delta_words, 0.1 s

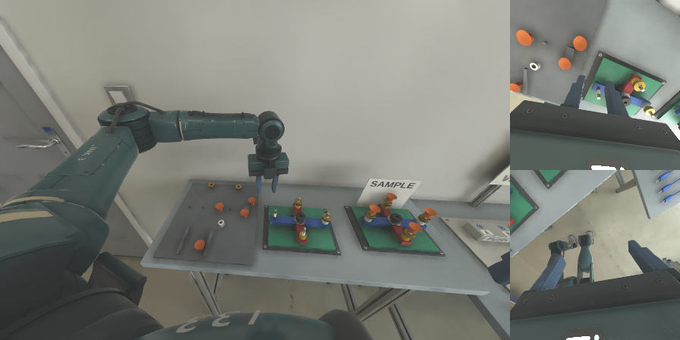R 380 243 70, 0 100 0, 91 0 -42, 110. L 37 376 395, 1 100 0, 100 -1 10, 36. Base. Camera 501, 0 61 80, 100 0 0

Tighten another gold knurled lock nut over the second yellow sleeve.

R right 0 tipaway 0 L left 34 away 38 cw 1 tipleft 1 B500500500
